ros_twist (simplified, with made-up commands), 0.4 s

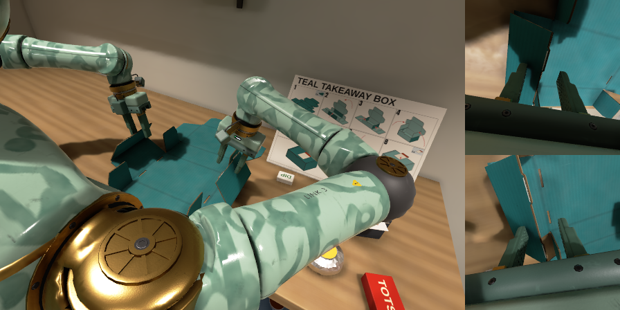R 481 -148 108, 0 25 -97, 2 97 25, 45. L 489 154 109, -1 -23 -97, -1 -97 23, 45. Base. Camera 2 -337 523, 75 28 -60, 40 -91 6

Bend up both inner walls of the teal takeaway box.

right_twist: {linear: {x: -0.001, y: 0.096, z: 0.039}, angular: {x: -0.24, y: -0.01, z: 0.00}}
right_gripper: {position: 0.045}
left_twist: {linear: {x: 0.001, y: -0.096, z: 0.040}, angular: {x: 0.23, y: -0.02, z: 0.00}}
left_gripper: {position: 0.045}
cmd_vel: {linear: {x: 0.000, y: 0.000}, angular: {z: 0.000}}
